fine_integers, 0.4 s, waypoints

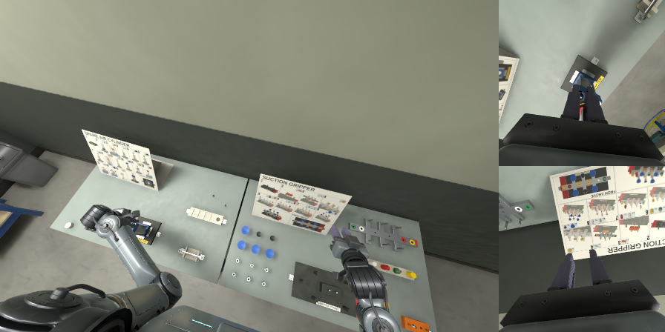R 363 -300 314, 71 0 -71, 0 100 -1, 30. L 174 565 170, 0 0 -100, -94 -33 0, 13. Base. Head 15 64. Camera 220 16 992, 42 11 -90, 26 -97 0
36311,-30002,31397,-75,23573,-40,2970,17366,56543,16984,25630,-18155,34,1303,0,0,0,2622,11171

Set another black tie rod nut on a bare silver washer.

36345,-29985,31439,-75,23572,-41,2970,18163,57378,16979,31133,-4241,37,1303,43,-46,-4,2638,11173
